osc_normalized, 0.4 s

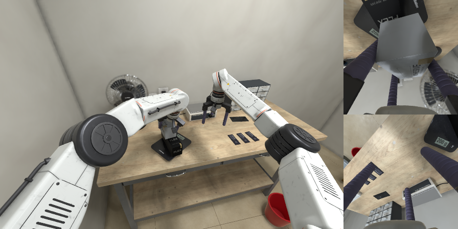R 759 -416 190, 1 1 -100, -16 99 1, 116. L 792 -158 172, 45 7 -89, -15 99 0, 91. Camera 144 -25 688, 81 -19 -56, -23 -97 0

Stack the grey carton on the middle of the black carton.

[-0.001, -0.041, 0.005, 0.000, 0.000, 0.000, -1.00, -0.017, -0.154, -0.056, 0.004, 0.003, 0.007, -0.53]
